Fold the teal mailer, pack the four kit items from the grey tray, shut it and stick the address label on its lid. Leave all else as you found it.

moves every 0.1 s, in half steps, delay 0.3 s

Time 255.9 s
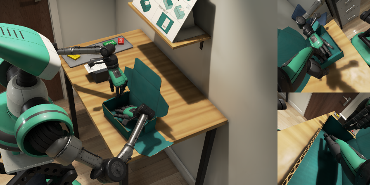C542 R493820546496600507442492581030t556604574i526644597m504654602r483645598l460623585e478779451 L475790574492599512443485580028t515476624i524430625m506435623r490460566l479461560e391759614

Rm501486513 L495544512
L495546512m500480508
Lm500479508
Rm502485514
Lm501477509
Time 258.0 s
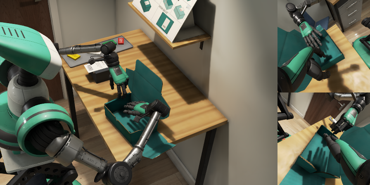C542 R508794526492599512442486580030t556604574i526644597m505653602r483645598l460623585e484770436 L477785569495600504442493581057t515488624i524418625m506414625r490460566l479461560e393760613

R571506410524500517500 L524532463
R571506410522500518500 L519546470
R570506413522500518500 L512558480
R565504420520500517500 L506574490
R543506452513500512500 L502602495t500493501
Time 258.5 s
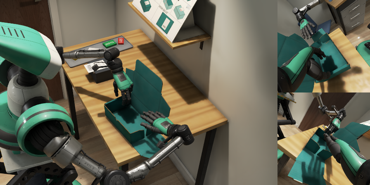C542 R526793503476591533446459574030t556604574i526644597m505654602r483645598l460623585e484767430 L484790560497600501442497581055t515488624i524418625m506418625r490460566l479461560e399763609

R498504514497500499500 L507502505497500499500t501492501i500498500m500498500
Lt501491501
Lm500498500
Lt499500500
Lt500502500
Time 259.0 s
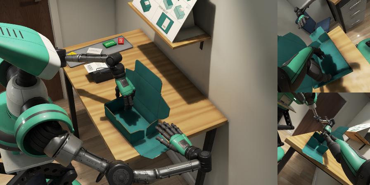C542 R534793493470585543450447569030t556604574i526644597m504654602r483645598l460623585e486765433 L486792558495600505442493581059t515491624i524417625m506417625r490460566l479461560e402763607

L498500496t500500499i500502500m500502500
L504502485499502498500t500496500l500500499
L508504471498502496500t500499500l500500499
L506526472l500499500
L503554483499500498500l500500501
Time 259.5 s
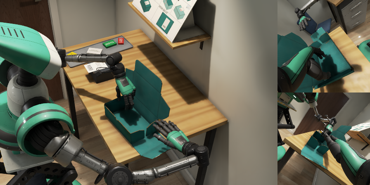C542 R534793493470586542450448570030t556604574i526644597m504654602r483645598l460623585e486765433 L486792557497600503441496581056t515489624i524417625m506417625r490460566l479461560e401763607

L500570496
L500572500
L500556500
L500534500
L500522500
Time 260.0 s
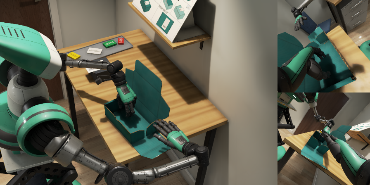C542 R534793493470586542450448570030t556604574i526644597m504654602r483645598l460623585e486765433 L487804553499600502442498581055t515488625i524418625m506418625r490460566l479461560e400769604

L500520500
L498518501
hold
Li500498501m500498501
hold
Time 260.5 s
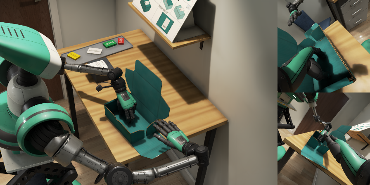C542 R534793493470586542450448569030t556604574i526644597m504654602r483645598l460623585e486765433 L488810552500600501442499582053t515488624i524420625m506420625r490460566l479461560e399770603

Lm500497501
Rt509494503i500496504m500498502 Li500497501
Rt522470519i499487513m501488511r500479516l500494506
Rt516441537i498473522m501475518r503433521l504465519 Lm500497501
Rt484417545i498472520m502461519r506404489l514428505 Li500496501m500497501
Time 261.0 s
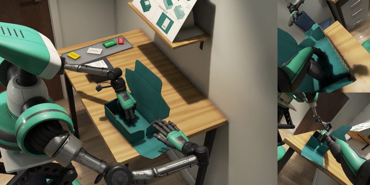C542 R534793493470586542450448570030t556604574i526643597m504654602r483645598l460623585e486765433 L488810552500600500442500582053t515488624i524420625m506420625r490460566l479461560e399770604

Rt445414532m501469513r507422453l517426472 Li500496500
Rt445442514i499487506m501479505r504464453l509456459 Lm500497500
Rt468469500l506488470 Li500495500m500497500
Rt488488497m500496500r500499493l504500489
Rt493501500i500493502m500497500r500501495l501500496 L498518501
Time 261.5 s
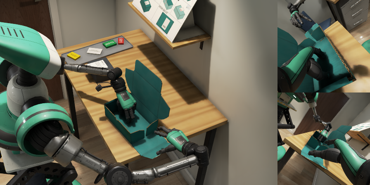C542 R534793493470586542450448570090t540507626i524612622m506612625r489541582l473541580e486765433 L488810552500600500442500582054t515488624i524420626m506419625r490460566l479461560e399771604

R502502499t495509501i500488502m500492500l501500498 L498522501
R503504496t497512501i500485501m500488500 L498524501i500495500
R504504494t499510500i500488500m500488500 Lt500501500m500498501
R504504494t500508499i500490499m500488500
R504504496t500509499i500489500m500488500 L498524501i500494501
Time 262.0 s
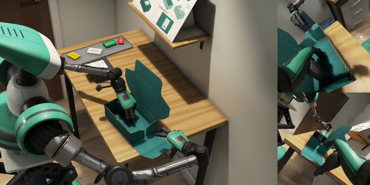C542 R534793493470586542450448569088t516496625i524597626m507601625r490540566l478539560e486765433 L488810553500600500442500582054t515488624i524419625m506418625r490460566l479461560e399771603

R503504496501500502500t500511500i500488500m500488500
R503504496t500512500i500488500m500488500
R504506494t500511500i500493500m500488500 Li500493500
Rt500509500i500495500m500495500
R504504496t500502500i500497500m500495500
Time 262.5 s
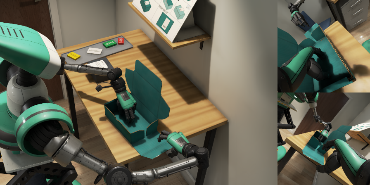C542 R534793491470585543450448569053t515512624i524578625m506581625r490541566l479539560e486765433 L488810552501600500442500582054t515488624i524420625m506418625r490460566l479461560e399771603

R504504496501500502500t500503500 Li500492500
R504504494i500498500
R503504496t501511498i500494499m500495498r500500498l500501498
R502504495t500501500i500499500m500499500r500499500l501500500
R504504494t500499500i500501500r500500501 Li500493501
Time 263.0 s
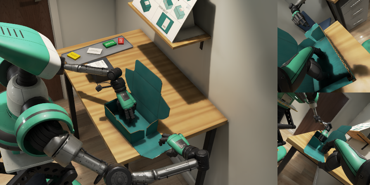C542 R534794490469585543451447569035t515521624i524571625m506571625r490541566l479539560e486765432 L488810552501600501442500582055t515488624i524419625m506418625r490460566l479461560e399771603

R504504496501500502500m500502501l500500501
R504504496
R503504496 Lt501501500
R504506494 Li500492500
Lm500498501
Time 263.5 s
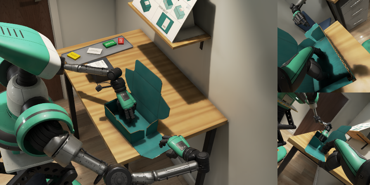C542 R534795488469584543451446569031t515524624i524570625m506570625r490540566l479539560e486765432 L488810552501600500442500582055t515488624i524419625m506418625r490460566l479461560e399771604

R504504496501502502500
R503506496
R497516504
R493528513 Lm500499501
R489532519
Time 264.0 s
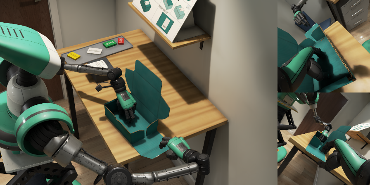C542 R535796487469584544452446569032t515523624i524570625m506570625r490540566l478539560e486765432 L488810552501600500442500582055t515488624i524418625m506418625r490460566l479461560e399771604

R488532522 Lt500501501
R486528525
R486524525
R491514518
hold
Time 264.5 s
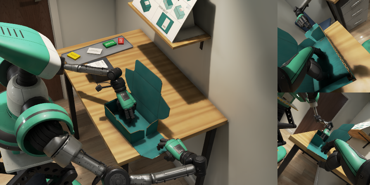C542 R532802490469584544452446569032t515523624i524570625m506570625r490540566l478539560e483769432 L488810552501600500442500582055t515488624i524417625m506418625r490460566l479461560e399771603

R503502501
Lt500501500i500495500m500499501
Rt500502500i500498500m500498500 Lt500496499i500501500m500502500r500500499l500500499
R505502502502500499500t500505500i500496500m500495500 Lt500491499i500504500m500504499r500500497l500500497
R505498506i500496500m500495500 Li500505500l501500497
R498472514t500504500i500495500m500495500 Lr500500497
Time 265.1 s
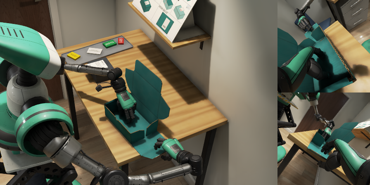C542 R530805493469584544452446569031t515524624i524569625m506570625r490540566l478539560e482770433 L488810552501600501442500582056t515489625i524417625m506419625r490460566l479461560e399771603

R488442524496500497500t500503500i500496500m500495500e496494479 Lt500494500i500504500m500500501r500500497l501499497
R480436530487500491500t500503500i500495500m500495500e497488472 Lt500496500i500503500m500498501
R477446534476500483500t500499500i500495500m500495500 Lt500497500r499499498l500499498
R478458536470500480500i500495500m500495500 Lt500498500i500502500r499499500
R480462535470500480500i500495500m500495500 Lm500497500l500500501
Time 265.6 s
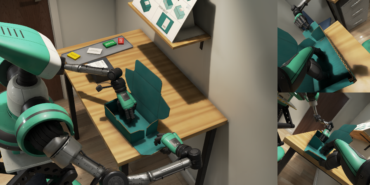C542 R527794498473588539449453572017t515529624i524562625m506561625r490540566l478539560e482769429 L488810552500600501442500581053t515488624i524418625m506422625r491460561l479460555e399770603

R480468535470500480500i500495500m500495500 Lt500499500r500500502l500501502
R477472534469500478500i500495500m500494500 Lr500500502
R478476536469500478500i500495500m500495500 Li500501501r500500502l500500502
R477480539470500480500t500506499i500498499m500498499r500500499 Lt500499500r500500502
R477482539470500480500t500512497i499496498m499496497r500500498l501500498
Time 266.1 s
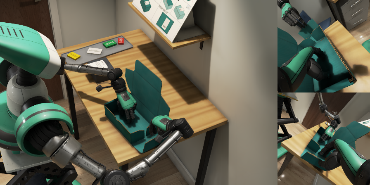C542 R522786505490599514443483580013t515526624i524555626m506554626r490540566l478539560e485764428 L488810552500600501442499581054t515488624i524418625m506420625r490459562l479461556e399770603

R475484539470500477500t500505500i500498500m500499500r499500500l501500500
R473488540470500477500t500502501m500500501r500500501 Ll501501501
R471494544470500480500t500500502r500500501l500500501 Lr500500501
R470496547470500480500t500504501e519476555
R469498549471500479500t500505500e521466554
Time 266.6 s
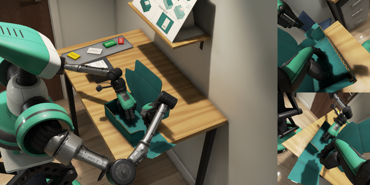C542 R515781515513598483443521580002t515534624i524550625m506550625r490540566l479539560e490759437 L488810552500600500442500581054t515488624i524418625m506419625r490459564l479461558e399770603

R462506557479500486500t500506500e514474555
R458512564t500506500
R472510546499500498500t501512496i498495498m500495497r500500499l500500499
Rt502522490i497489495m499490494r500500497l500500497
R499502503t503523489i497488495m499489494l501500497
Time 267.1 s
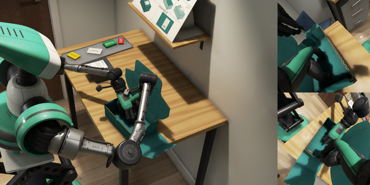C542 R506782528524591466447542574000t515540625i524550625m506551625r490540566l479539560e493754452 L488810552500600500442500581054t515488624i524418625m506419625r490459565l479461559e399770603

Rt502516493i498492496m499492496r500500497l501501497
R504502498501500502500t501509496i498495498m499496498l501500498
R519500479511500508500t500503497i499500499m498501499l500500499
R535496458522500516500t499490500i501511501m499512501r500500502l500500502
R545494446529500521500t499481500i501518501m500521502l500500503
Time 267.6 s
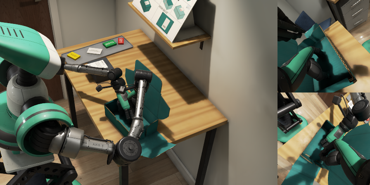C542 R505782530525591466448542574000t516543623i525549625m507549624r490540562l479540556e493754453 L488810552500600500442500581054t515488624i524418625m506419625r490459565l479461559e399770603

R544494444529500521500t499480502i501517501m500517502l500500503
R544496444529500521500t500487501i499512500m500511500r500500502
R542498445529500521500
R544498444529500521500t500499500
R545500446529498521500t500501500i499500500
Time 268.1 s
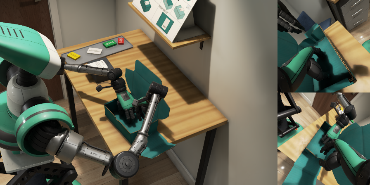C542 R514781517509599489443514581030t515524624i525568626m506569626r490540565l479540559e491758437 L488810552500600500442500581054t515488624i524418625m506419625r490459565l479461559e399770603

R545506444526498520500
R546516441526500520500
R549526437529500521500
R548534435529500521500
R550536435526500520500
